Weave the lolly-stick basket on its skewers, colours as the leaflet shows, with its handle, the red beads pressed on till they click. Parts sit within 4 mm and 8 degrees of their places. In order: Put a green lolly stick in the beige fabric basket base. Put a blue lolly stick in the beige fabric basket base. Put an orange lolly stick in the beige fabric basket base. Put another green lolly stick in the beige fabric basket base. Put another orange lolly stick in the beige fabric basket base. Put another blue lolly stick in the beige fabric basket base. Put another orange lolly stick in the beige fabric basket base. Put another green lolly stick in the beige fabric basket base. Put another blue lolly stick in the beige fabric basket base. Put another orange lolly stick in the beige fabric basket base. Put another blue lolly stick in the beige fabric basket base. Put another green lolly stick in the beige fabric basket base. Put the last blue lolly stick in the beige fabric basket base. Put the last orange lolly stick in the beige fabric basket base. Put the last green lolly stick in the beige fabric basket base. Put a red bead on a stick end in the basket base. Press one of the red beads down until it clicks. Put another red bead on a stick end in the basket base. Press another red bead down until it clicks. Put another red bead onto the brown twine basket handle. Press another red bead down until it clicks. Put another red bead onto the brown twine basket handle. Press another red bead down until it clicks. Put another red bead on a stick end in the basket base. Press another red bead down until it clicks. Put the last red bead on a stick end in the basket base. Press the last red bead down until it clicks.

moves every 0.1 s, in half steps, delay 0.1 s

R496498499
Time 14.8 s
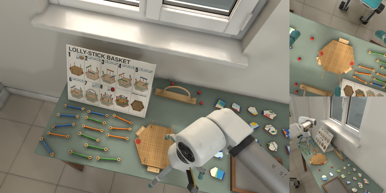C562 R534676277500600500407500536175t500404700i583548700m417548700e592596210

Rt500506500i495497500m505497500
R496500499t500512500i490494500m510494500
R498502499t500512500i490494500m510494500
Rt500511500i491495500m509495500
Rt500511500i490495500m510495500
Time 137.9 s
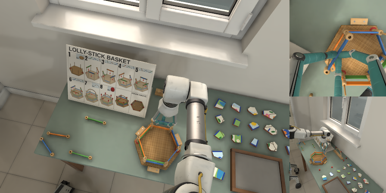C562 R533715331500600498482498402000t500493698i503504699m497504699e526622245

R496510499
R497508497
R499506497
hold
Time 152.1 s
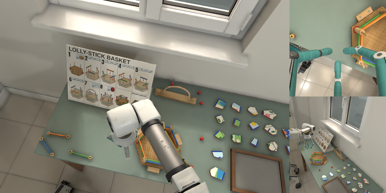C562 R487710301501600499598498479028t500480699i518510700m483510700e534620230

R355500510500454500500e459518577
R356502508499456502500
R358504509499454502500
R358506509501454503500
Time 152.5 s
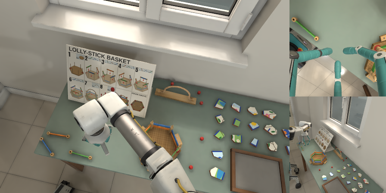C562 R464710303501600499600499504028t500480699i518510700m483510700e526623243

R358508509502454501500
R358510509502454501500
R358514509500454500500
R358518509499454502500
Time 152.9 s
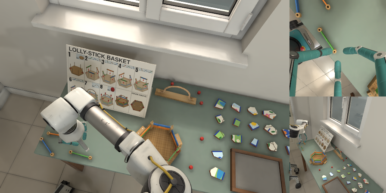C562 R441712305501600500595499530028t500480699i518510700m483510700e514627257

R360522509499454502500
R361528510501454503500
R364536509501456503500
R368548508501460503500
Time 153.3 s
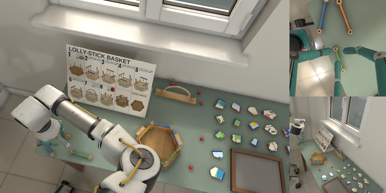C562 R419717307500600500585500553028t500480699i518510700m483510700e498632269

R377560507502464501500
R401570506502474501500
R427574503502484501500
R458566500
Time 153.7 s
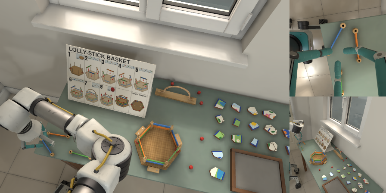C562 R402728308500600500575500566028t500480699i518510700m483510700e482637275

R478550501502496501500
R492530499
hold
hold
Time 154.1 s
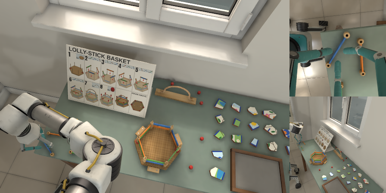C562 R399734308500600500574500567028t500480699i518510700m483510700e479640274

hold
hold
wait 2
R501518498t500504500i496497500m504497500
R501534498500502500500
